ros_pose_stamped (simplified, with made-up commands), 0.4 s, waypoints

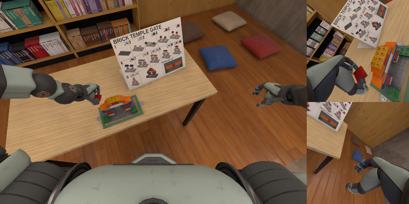R 388 -438 940, -1 0 -100, 98 -17 -1, 44, tips 13 11 105, 20 67 106, 5 68 105, -8 33 55. L 429 264 875, -6 -4 -100, -100 4 6, 17, tips 14 -18 91, 14 -58 92, 5 -38 53, -8 -36 47. Base. Head 0 62. Camera 116 0 1423, 47 0 -88, 0 -100 0
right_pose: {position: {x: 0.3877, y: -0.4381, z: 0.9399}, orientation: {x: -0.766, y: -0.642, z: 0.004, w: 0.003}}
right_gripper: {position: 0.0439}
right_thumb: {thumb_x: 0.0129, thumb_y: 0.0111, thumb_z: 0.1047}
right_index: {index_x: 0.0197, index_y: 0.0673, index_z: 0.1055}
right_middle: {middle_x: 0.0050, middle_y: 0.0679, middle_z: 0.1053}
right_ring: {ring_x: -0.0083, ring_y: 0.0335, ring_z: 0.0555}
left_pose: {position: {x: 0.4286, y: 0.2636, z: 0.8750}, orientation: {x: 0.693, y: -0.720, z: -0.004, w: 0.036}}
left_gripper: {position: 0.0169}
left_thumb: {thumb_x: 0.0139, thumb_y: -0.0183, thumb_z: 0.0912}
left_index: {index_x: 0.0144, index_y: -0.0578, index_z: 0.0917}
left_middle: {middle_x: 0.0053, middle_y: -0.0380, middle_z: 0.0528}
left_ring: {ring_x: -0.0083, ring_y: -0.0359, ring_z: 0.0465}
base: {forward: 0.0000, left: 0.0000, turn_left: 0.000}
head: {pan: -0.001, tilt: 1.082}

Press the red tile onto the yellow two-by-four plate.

right_pose: {position: {x: 0.3877, y: -0.4384, z: 0.9398}, orientation: {x: -0.766, y: -0.643, z: 0.003, w: 0.004}}
right_thumb: {thumb_x: 0.0129, thumb_y: 0.0114, thumb_z: 0.1046}
right_index: {index_x: 0.0197, index_y: 0.0672, index_z: 0.1055}
right_middle: {middle_x: 0.0050, middle_y: 0.0677, middle_z: 0.1053}
right_ring: {ring_x: -0.0083, ring_y: 0.0335, ring_z: 0.0556}
left_pose: {position: {x: 0.4327, y: 0.2067, z: 0.9207}, orientation: {x: 0.795, y: -0.604, z: 0.005, w: 0.055}}
left_gripper: {position: 0.0021}
left_thumb: {thumb_x: 0.0138, thumb_y: -0.0229, thumb_z: 0.0893}
left_index: {index_x: 0.0152, index_y: -0.0516, index_z: 0.0902}
left_middle: {middle_x: 0.0053, middle_y: -0.0380, middle_z: 0.0527}
left_ring: {ring_x: -0.0082, ring_y: -0.0359, ring_z: 0.0465}
